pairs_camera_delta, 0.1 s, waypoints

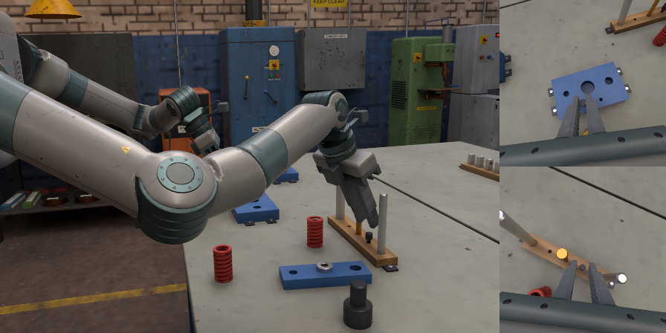R 242 106 897, 42 79 44, 51 19 -84, 26. L -37 47 1179, 53 82 23, 5 23 -97, 13. Base. Camera 398, -3 -97 -24

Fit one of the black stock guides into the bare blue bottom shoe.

R: position x=+9 y=+24 z=+10 rotation rx=+0.0 ry=+0.0 rz=+0.1 | L: position x=+0 y=+6 z=+1 rotation rx=+0.2 ry=+0.4 rz=+0.2 grip=-13 | base forward=+0 left=+0 turn_left=+0.0
